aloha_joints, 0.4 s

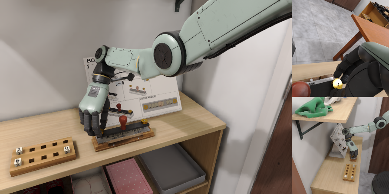R joints -36 44 37 31 -100 -120, 480 411 67, 2 0 -100, -92 39 -2, 22, tips 19 35 149, 31 77 150, 9 75 150, -13 48 79. Torso joints 736. Camera -139 291 508, 89 -6 -45, -6 -100 3
[-0.637, 0.771, 0.654, 0.541, -1.748, -2.098, 0.19, 0.019, 0.035, 0.149, 0.031, 0.077, 0.150, 0.009, 0.075, 0.150, -0.013, 0.048, 0.079, 0.736]

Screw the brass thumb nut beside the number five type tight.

[-0.634, 0.757, 0.681, 0.547, -1.750, -2.076, 0.04, 0.020, 0.042, 0.147, 0.030, 0.075, 0.149, 0.008, 0.073, 0.148, -0.013, 0.048, 0.075, 0.736]
